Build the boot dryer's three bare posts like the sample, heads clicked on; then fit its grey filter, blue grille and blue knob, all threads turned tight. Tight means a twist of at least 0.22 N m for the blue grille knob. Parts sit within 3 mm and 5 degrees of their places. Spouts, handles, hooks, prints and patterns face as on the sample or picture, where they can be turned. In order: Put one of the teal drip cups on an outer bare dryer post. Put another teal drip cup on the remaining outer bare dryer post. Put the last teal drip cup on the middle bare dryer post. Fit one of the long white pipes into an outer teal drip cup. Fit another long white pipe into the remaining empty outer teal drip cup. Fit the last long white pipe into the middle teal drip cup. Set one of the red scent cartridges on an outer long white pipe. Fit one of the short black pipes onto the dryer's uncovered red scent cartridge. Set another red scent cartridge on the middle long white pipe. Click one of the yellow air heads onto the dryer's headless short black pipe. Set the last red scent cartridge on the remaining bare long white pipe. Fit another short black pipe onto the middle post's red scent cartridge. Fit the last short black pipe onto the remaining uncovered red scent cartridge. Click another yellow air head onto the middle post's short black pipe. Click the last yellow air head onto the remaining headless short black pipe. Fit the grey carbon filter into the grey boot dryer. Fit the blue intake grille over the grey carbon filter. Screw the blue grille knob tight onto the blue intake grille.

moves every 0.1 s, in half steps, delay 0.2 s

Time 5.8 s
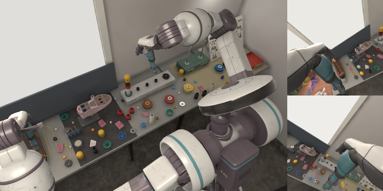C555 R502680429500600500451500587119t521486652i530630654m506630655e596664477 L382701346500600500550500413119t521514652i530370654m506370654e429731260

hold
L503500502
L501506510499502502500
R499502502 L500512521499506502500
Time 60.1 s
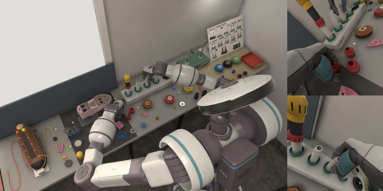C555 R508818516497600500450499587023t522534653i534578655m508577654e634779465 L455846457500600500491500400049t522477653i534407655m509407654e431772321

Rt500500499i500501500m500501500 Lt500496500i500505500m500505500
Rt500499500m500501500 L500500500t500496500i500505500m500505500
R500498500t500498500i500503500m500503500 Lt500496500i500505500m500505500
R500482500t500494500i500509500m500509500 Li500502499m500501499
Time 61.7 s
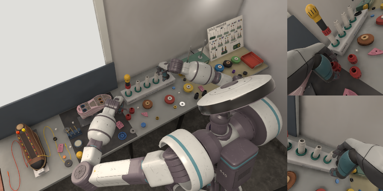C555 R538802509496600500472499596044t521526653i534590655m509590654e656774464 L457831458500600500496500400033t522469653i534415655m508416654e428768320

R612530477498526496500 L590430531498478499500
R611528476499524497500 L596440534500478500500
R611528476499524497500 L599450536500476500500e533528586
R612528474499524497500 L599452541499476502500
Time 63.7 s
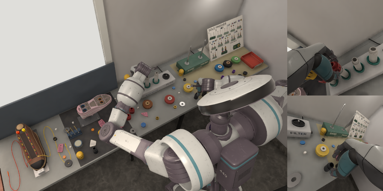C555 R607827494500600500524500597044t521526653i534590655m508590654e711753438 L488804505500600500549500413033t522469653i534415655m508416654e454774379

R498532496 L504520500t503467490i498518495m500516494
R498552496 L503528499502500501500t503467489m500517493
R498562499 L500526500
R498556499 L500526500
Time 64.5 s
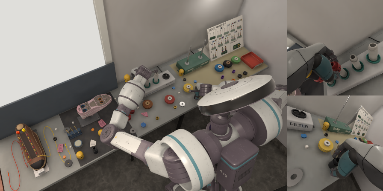C555 R606841493500600500524500597044t521526653i534590655m508590654e709760436 L489811505499600501549502413032t521469653i534416654m509416654e455777377

hold
Lt505467489
hold
R498500503
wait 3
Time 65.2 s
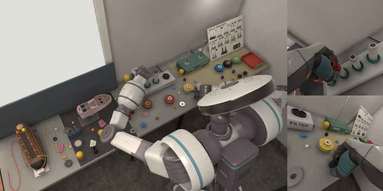C555 R606842493500600501524499597044t521526653i534590655m508590654e708761436 L489810505499600501549502413032t521469653i534416654m509416654e455778377

Rt500504500i500496500m501497500 L500508500t502483496i498509498m499508497
Rt500505500i500494500m501496500 L500504500t500499500i500501500m500501500
R499502502t500505500 Lt500501500i500499500m500499500
Rt500504500i500494500m500496500 L500504500
Rt500504500i500494500m500496500 Lt500500499i500499500m500499500
Ri500494500m500496500 L500498500i500499500m500499500
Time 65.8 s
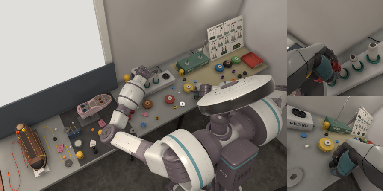C555 R606842494500600501524499597035t521530653i534584655m509587654e708761436 L489810505499600501549501413035t521471653i535415655m509415654e455778377

Rt500504500i500494500m500496500 L500482500t500504500i500495500m500495500e493488505
Rt500499500i499499499m500496500 L501460498t501508501i499491500m500491500e489480507
Rm500496500 L502432497t501508501m500491500e488472514
Rm500496501 L505414491t500505500m500496500e487470515
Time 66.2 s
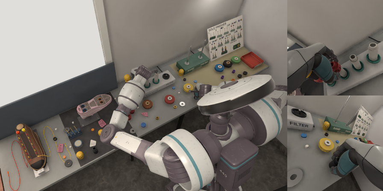C555 R606842494500600501524499597027t521533653i534579655m509582654e708761436 L489810505499600501549501413039t521472652i535413655m509412654e455777377

Rt501510498i500495499m499498499 L520420465t500501500i500499500e485478503
Rt502518496i499491498m499496497 L536440438
Rm499497497 L546466413
R501498498t502516496i499491498m500495498 L546486400497502501500
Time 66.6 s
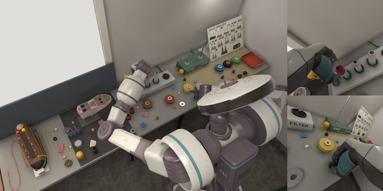C555 R606842494500600501524499597026t521532653i533578654m509579655e708761436 L490794502499600502549502413054t521479653i534405655m509405654e452772379

R500484500t502516496i499490497m500494498 L526504390e473518438
R499466502 L499512386e460514417
R490436501500496500500t502516496 L467518389e451508400
R477416500500492500500t502517496i498490497m500493498 L448522394e449504388
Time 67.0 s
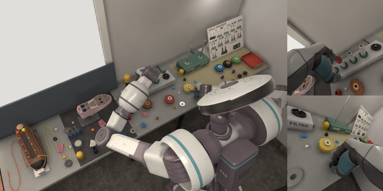C555 R606841494500600501524499597023t521535653i534578655m509579654e709761436 L499790482499600502549502413053t522479653i534405655m509405654e448775370

R453410505498486499500t503519495i498489497 L432524401e447494379
R429420507498482499500t503521494i497488496m500492497 L426526409e449484376
R409434510500480500500t503522493i497487496m499491496 L420528415498502499500
R399442511500480500500t503522494e428546544 L416524417
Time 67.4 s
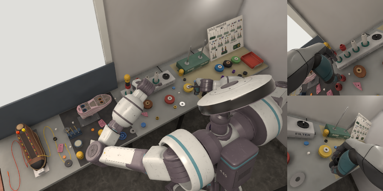C555 R602825494500600501518499598023t520535653i534577654m509579654e708756439 L490793460499600502549502413053t522479653i534405655m509405654e438775348

R395452511500480500500e417546547 L415524419
R392456511500480500500e411544546 L414524420498500499500
R392462511500480500500e406542543 L412522424
R390466510500480500500e404536542 L412524424
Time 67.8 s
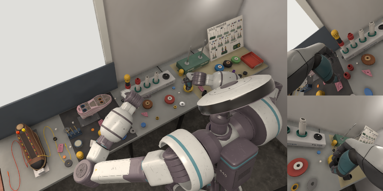C555 R582813496500600500504500600023t520535653i533577655m508579654e695765448 L473798443499600501548502412053t522479653i534405655m509405654e429769321

R390470510500480500500e403530541 L411526426
R389470512502480501500e401522540 L410524425
R388474509502480501500e403518536 L411524423498502499500
R388472509502478501500 L411524423
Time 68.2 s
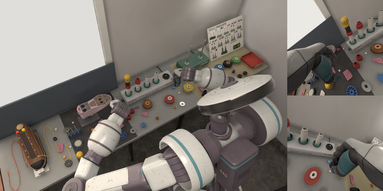C555 R559805499500600500489500599023t520535653i533577655m508579654e675772457 L455803427499600501548501412053t522479653i534405655m509405654e424755296

R389472512500478500500 L411522426
R389474512500480500500 L411524426
R387474511502480501500 L411524426
R388472509501480503500e405488524 L411524423
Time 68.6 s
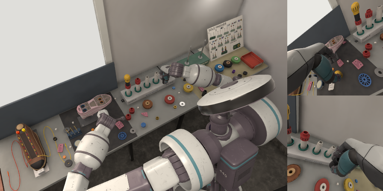C555 R536800501501600500474500597023t520535653i533577655m508579654e654775464 L436808411499600500547500412053t521479653i534405655m509405654e422736276

R390472510501480503500e408482523 L412524424
R390472510501480503500e407480520 L412526424
R393480510500482500500 L413530427501502498500
R397484510502484501500 L413534427
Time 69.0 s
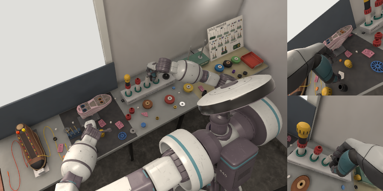C555 R512794503500600500461500592023t520535653i533577655m508579654e633773469 L418813396499600500547500412053t522479653i534405655m509405654e424715265

R421496510501490503500 L415540430500500500500
R450512506 L426548436
R480514502 L448548454
R495506501502500501500 L471542474
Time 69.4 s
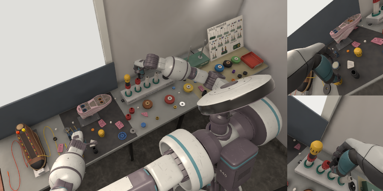C555 R492790505501600500451500587023t520535653i533577655m508579654e615770471 L400820380500600500546500411053t521479653i534405655m509405654e426703261

L490526490
Rt504521494i498486495m500492497 L497510498
hold
hold
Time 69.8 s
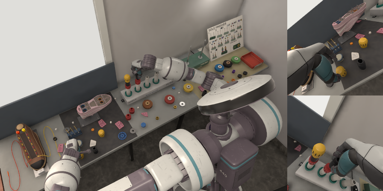C555 R489792505500600500450500587023t520535653i533577655m508579654e612771471 L392828373500600500546500411053t521479653i534405655m509405654e425705262

hold
hold
R501500498
hold
hold
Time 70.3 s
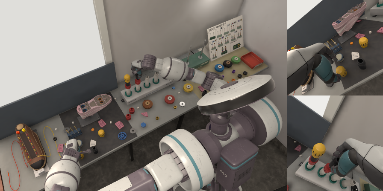C555 R489792505500600501450500587023t520535653i534577654m509579654e612771471 L392828374500600500546500411053t521479653i534405655m509405654e425705262

hold
R503510499497500505500
R503518499497500510500
R504524500498500508500
R502522501499500506500
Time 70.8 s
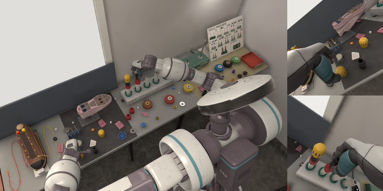C555 R489793505498600499450499587023t521535653i534577654m509579654e613771471 L392829374500600500546500411053t521479653i534405655m509405654e425705262

R502524501
R500526500
hold
R500510500
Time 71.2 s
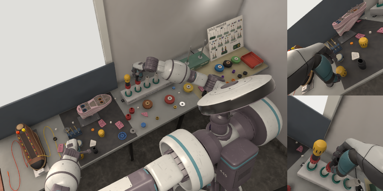C555 R489798505494600499450498587023t520535653i534577654m509579654e616775469 L392828374500600500546500411053t521479653i534405655m509405654e425705262

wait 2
Rt502511498i499493498m500496499
R500502500t499500500i500499500m500499500
Rt500499500i500501500m500501500
hold
R502500501t501500500i500501500m500501500
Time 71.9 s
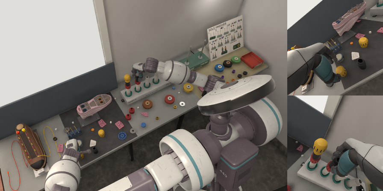C555 R489799505494600499450498587025t520533653i534578655m509579654e616775468 L392829374500600500546500411053t521479653i534405655m509405654e425705262

R502496501i500501500m500501500
R499482502t500496500i500505500m500505500e498486508
R499462502t501491500i499512500m500511500e495478513
R500430500t501489500i500514500m500512501e489468519
R504412493498498499500t501493500i500510500e488464521
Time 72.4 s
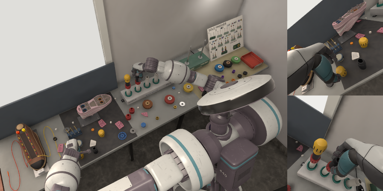C555 R489798505494600498450499587029t521532653i534580655m509582654e616775469 L392828374500600500546500411053t521479653i534405655m509405654e425705262

R514410476501494498500i500504500e500468521
R525432452501488498500e515478513
R529472426499484497500
R521496408499482497500
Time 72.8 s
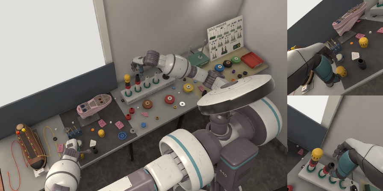C555 R490781503494600499449498586051t521522653i534594655m509593655e615768473 L392828374500600500546500411053t521479653i534405655m509405654e425705262

R500526396499480497500
R473538394499480497500
R454548400499480497500e465526480
R446548406501482498500e458524480
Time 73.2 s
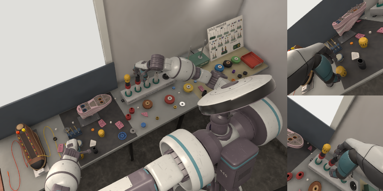C555 R494779486496600499439498579051t521522653i534594655m509593655e619770472 L392828374500600500546500411053t521479653i534405655m509405654e425705262

R443556411501482498500e456526477
R444564417499480497500
R450572427499480497500
R455584435500480500500
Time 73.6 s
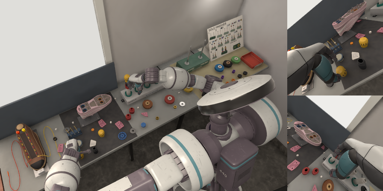C555 R484790466498600499429499570051t521522653i534594655m509593655e611776467 L392829374500600500546500411053t521479653i534405655m509405654e425705262

R464598447500482500500
R473604459500482500500e501534475
R481608473500482500500e510530478
R488606481500484500500e515528478
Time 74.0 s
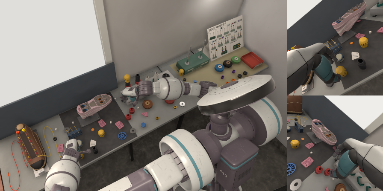C555 R474806452500600499420500559051t521522653i534594655m509593655e605783461 L392829374500600500546500411053t521479653i534405655m509405654e425705262

R493586492500490500500
R499560497
R502532501
hold
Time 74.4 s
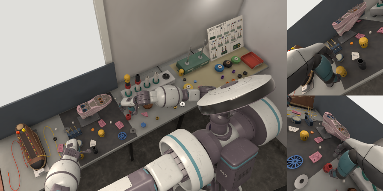C555 R471827448501600500414501550051t521522653i534594655m509593655e606789456 L392828374500600500546500411053t521479653i534405655m509405654e425705262

hold
hold
R501514503
R500530504502500501500
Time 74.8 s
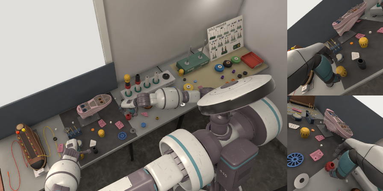C555 R471831448500600500414501550051t521522653i534594655m509593655e607790455 L392828374500600500546500411053t521479653i534405655m509405654e425705262

R501550503
R499556502
R500552500e506512490
R500536500
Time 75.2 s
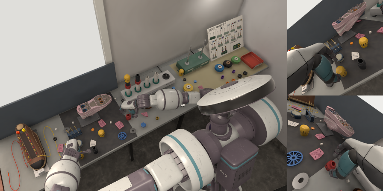C555 R471837449500600500414500550051t521522653i534594655m509593655e608792453 L392829374500600500546500411053t521479653i534405655m509405654e425705262

R501518498
hold
R500500500
hold
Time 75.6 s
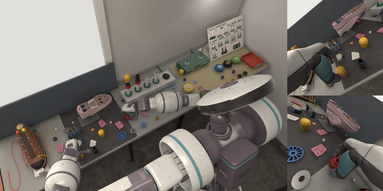C555 R471845448500600500414500550051t521522653i534594655m509593655e609794451 L392828374500600500546500411053t521479653i534405655m509405654e425705262

Rt500503500i500498500m500498500
R500502500t500506500i500495500m500495500
Rt500506500i500495500m500495500
Rt500505500i500495500m500495500
Rt500504500i500495500m500495500
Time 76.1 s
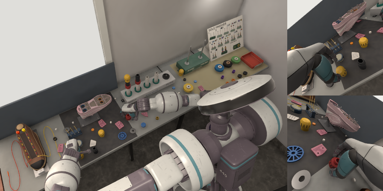C555 R471845448500600500414500550044t522526653i534590655m509590655e609794451 L392828374500600500546500411053t521479653i534405655m509405654e425705262

Rt500504500i500495500m500495500
Rt499500500i500499500m500495500
Rt500501500i500499500m500499500
Rt501510498i499495499m500496498
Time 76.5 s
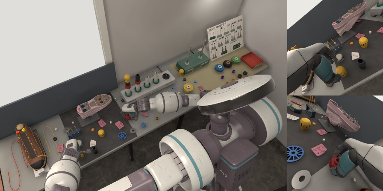C555 R471845448500600500414500550036t522529654i534586655m509585655e609794451 L392828374500600500546500411053t521479653i534405655m509405654e425705262

Rt502519496i499491498m500493497
Rt501517496i499492498
Rt501517496i499491498m500492497
R500498500
R500484500t501517496
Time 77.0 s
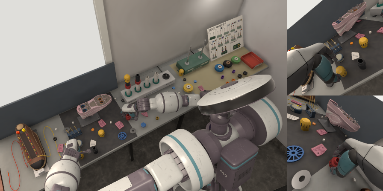C555 R471845448500600500414500550033t522531653i534585655m509584654e609794451 L392829374500600500546500411053t521479653i534405655m509405654e425705262

R501464503i499490498
R504436505500502500500t501518496
R513414510500506500500m500491497e502474524
R532404521500512500500t501520495i499490497e514470531
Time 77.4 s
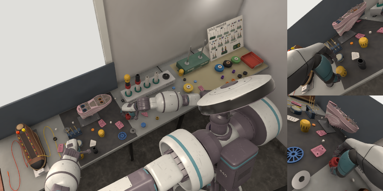C555 R472842449500600500414500550033t522531653i534585655m509584654e609793452 L392828374500600500546500411053t521479653i534405655m509405654e425705262

R549408535500516500500t501522494i498488497m500490497e532472532
R568424546498516499500t501524494m499489497e548476528
R577432554498518499500e560474528
R586444559499518497500t502523494e569474524
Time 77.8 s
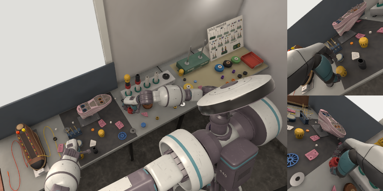C555 R477824452499600501418499557033t522531653i534584655m509583654e612788458 L392829373500600500546500411053t521479653i534405655m509405654e425705262

R588454560501518498500e573476521
R588458564500518500500e577474519
R589464565498518499500e579474515
R585464572499518497500e573470514
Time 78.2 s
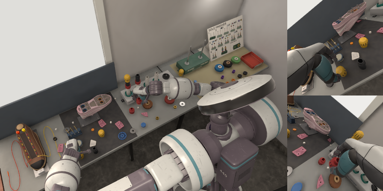C555 R494811464499600501425499566033t522531653i533585655m508583655e626783463 L392828374500600500546500411053t521479653i534405655m509405654e425705262

R580466578499518497500e566468513
R565468588501518498500e555468513
R547470599500518500500e536468514
R515480606500518500500e500476516
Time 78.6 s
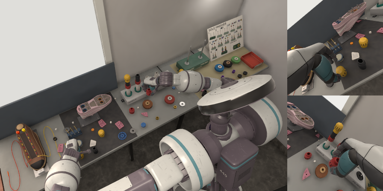C555 R512803479499600500434500576033t522531653i533585655m508583655e642777465 L392828374500600500546500411053t521479653i534405655m509405654e425705262

R484486608501518498500e467482518
R460500602501516498500e442490517
R450506594501514498500e435492516
R458520568502510501500e449500508
